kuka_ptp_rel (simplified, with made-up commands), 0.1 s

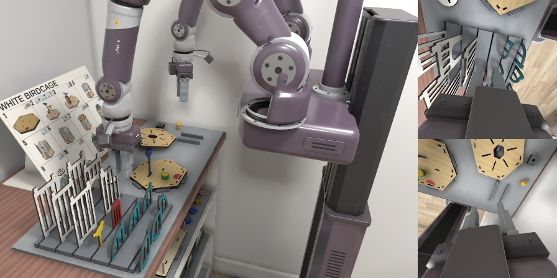R joints 5 25 26 109 0 19 -35, 398 -217 209, 1 0 -100, 50 -87 0, 40. L joints 2 38 25 104 4 13 -95, 413 195 149, 0 -2 -100, -100 -1 0, 21. Torso joints 858. Base. Camera 29 847 625, 22 -86 -46, -96 -27 4

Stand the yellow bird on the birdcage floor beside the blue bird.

L: PTP_REL {A1 3.79, A2 0.53, A3 0.08, A4 -0.75, A5 -0.05, A6 0.17, A7 -3.75}
